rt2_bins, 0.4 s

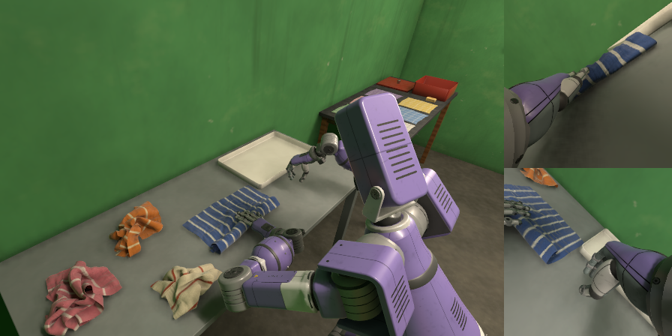R 538 -296 943, 0 0 -100, 96 27 0, 25, tips 15 27 124, 21 67 125, 4 67 125, -13 68 122. L 529 -17 811, 48 -2 -88, -87 2 -48, 28, tips 57 -104 73, 27 -141 99, 5 -153 102, -18 -146 97. Base. Camera 5 653 1702, 53 -64 -56, -75 -66 5

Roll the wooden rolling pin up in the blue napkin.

0 128 128 128 128 128 128 188 128 128 128 128 128 128 128 128 128 128 128 128 137 128 129 128 128 128 177 127 128 128 128 127 127 128 128 128 128 129 127 128 128 128
